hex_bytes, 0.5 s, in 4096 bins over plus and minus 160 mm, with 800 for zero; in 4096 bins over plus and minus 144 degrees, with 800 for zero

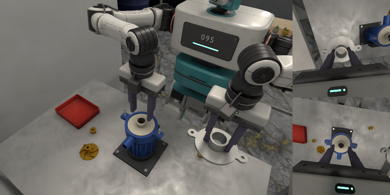R -6 467 413, 0 100 0, 83 0 -56, 56. L 212 449 291, 0 100 0, -83 0 55, 51. Base. Camera 708, 1 69 72, 100 -2 0

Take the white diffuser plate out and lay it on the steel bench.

8067F78E88008008008F9800800800800800800AEC800800800
